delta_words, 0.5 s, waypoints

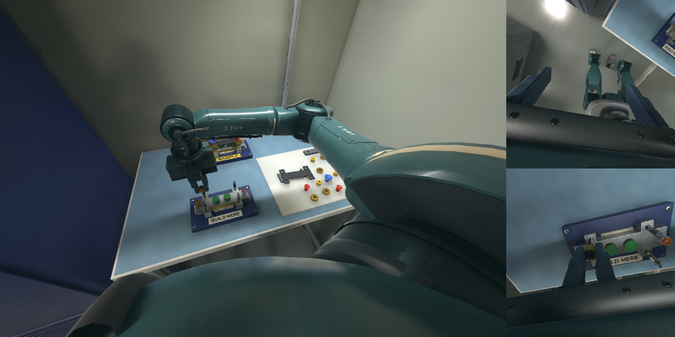R -150 389 303, 0 100 0, 95 -1 30, 16. L -332 140 20, 0 100 0, 82 0 57, 110. Base. Head -34 46. Camera 476, 0 71 70, 100 0 0

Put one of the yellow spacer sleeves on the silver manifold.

R down 12 tipaway 0 close 15 L right 0 B500500500 E501500
